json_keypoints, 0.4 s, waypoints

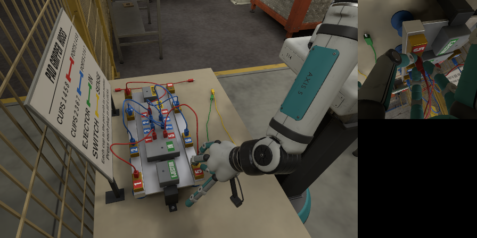R 551 204 119, 39 -51 -77, 51 -57 64, 16, tips 0 -14 146, 113 -37 129, 11 13 147, -11 13 147, -113 -37 129. Base. Camera 696 521 668, -16 -67 -73, -97 22 1
{"arm": {"points": [503.9, 265.1, 211.3, 541.3, 214.7, 107.4, 559.9, 193.9, 130.5], "thumb": [0.0, -14.2, 146.4], "index": [112.8, -36.5, 129.0], "middle": [10.8, 13.2, 147.5], "ring": [-11.3, 12.7, 147.3], "little": [-112.7, -36.7, 129.0]}, "base": [0.0, 0.0, 0.000]}

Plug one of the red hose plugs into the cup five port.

{"arm": {"points": [503.2, 261.4, 199.1, 538.5, 213.0, 93.1, 560.1, 188.9, 119.5], "thumb": [0.0, -13.7, 146.9], "index": [112.9, -36.2, 128.9], "middle": [-23.3, 4.4, 127.5], "ring": [23.8, 6.0, 128.3], "little": [-112.4, -36.7, 129.2]}, "base": [0.0, -0.1, 0.000]}
